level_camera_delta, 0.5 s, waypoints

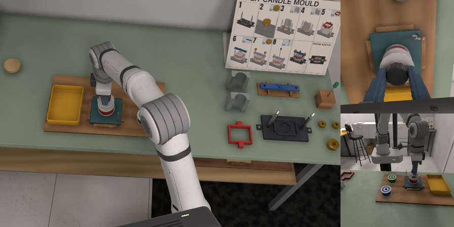R -98 1173 754, -1 100 0, 0 0 -100, 32. Camera 2084, 9 85 51, 99 -11 0

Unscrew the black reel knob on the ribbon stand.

R501499500501369499468
